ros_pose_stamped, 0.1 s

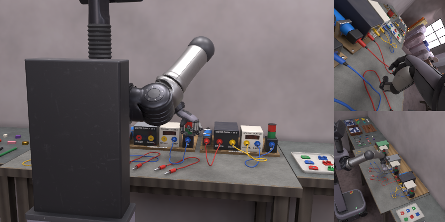R 468 -235 103, 0 0 -100, -10 -99 0, 11, tips 14 22 91, 14 57 92, 5 36 62, -8 34 56. Base. Camera -897 -337 469, 97 14 -19, 15 -99 1
pose: {position: {x: 0.4681, y: -0.2346, z: 0.1029}, orientation: {x: 0.999, y: -0.051, z: 0.001, w: 0.002}}
gripper: {position: 0.0115}
thumb: {thumb_x: 0.0144, thumb_y: 0.0225, thumb_z: 0.0907}
index: {index_x: 0.0142, index_y: 0.0569, index_z: 0.0916}
middle: {middle_x: 0.0048, middle_y: 0.0361, middle_z: 0.0621}
ring: {ring_x: -0.0084, ring_y: 0.0337, ring_z: 0.0556}
base: {forward: 0.0000, left: 0.0000, turn_left: 0.000}

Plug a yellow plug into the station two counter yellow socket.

pose: {position: {x: 0.4680, y: -0.2343, z: 0.1032}, orientation: {x: 0.999, y: -0.051, z: 0.001, w: 0.003}}
thumb: {thumb_x: 0.0146, thumb_y: 0.0220, thumb_z: 0.0905}
index: {index_x: 0.0142, index_y: 0.0573, index_z: 0.0917}
middle: {middle_x: 0.0047, middle_y: 0.0362, middle_z: 0.0623}
ring: {ring_x: -0.0084, ring_y: 0.0337, ring_z: 0.0557}
base: {forward: 0.0000, left: 0.0549, turn_left: 0.000}
